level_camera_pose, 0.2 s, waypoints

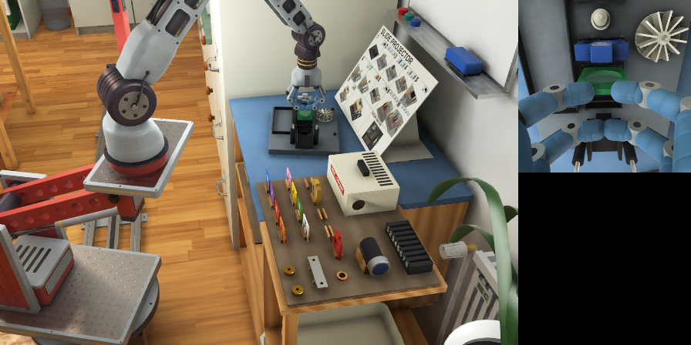R 140 831 1423, 1 100 2, 100 -1 -7, 13, tips 18 -16 130, 18 13 131, -18 6 127, -18 -7 128. Base. Camera 924, -1 61 79, 100 1 0
R535708606501600502600499493013t500500500i500500500m500500500r500500500 B500500500

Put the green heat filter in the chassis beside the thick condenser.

R535709606502600502600499493000t500505497i500490495m500498499r500502498
